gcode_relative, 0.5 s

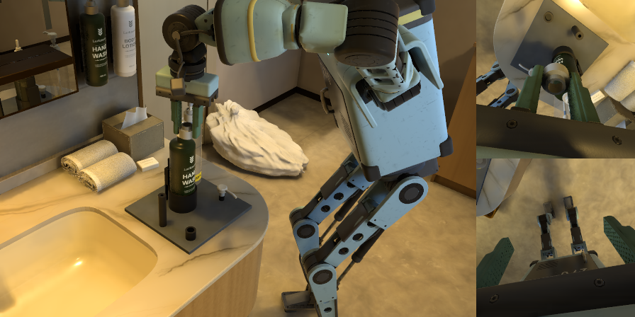R 362 -46 398, 0 0 -100, 0 -100 0, 110. L 514 355 261, 0 0 -100, 90 -43 0, 30. Camera 530 1207 755, -12 -83 -55, -99 11 6

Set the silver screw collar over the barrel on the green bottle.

T2 G91 G1 X7.1 Y-63.3 Z-6.5 A0.4 B0.0 C32.6 S0.4
